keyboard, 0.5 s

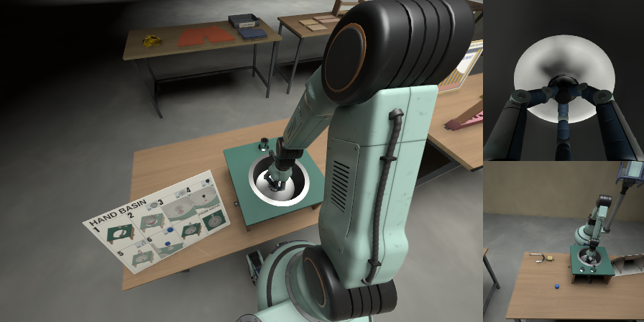R 156 665 333, -1 100 -1, 98 0 -19, 19, tips 0 -17 146, 15 7 146, -16 9 145. Base. Camera 784, 0 83 56, 100 0 0

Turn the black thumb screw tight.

> e58 l1 x15
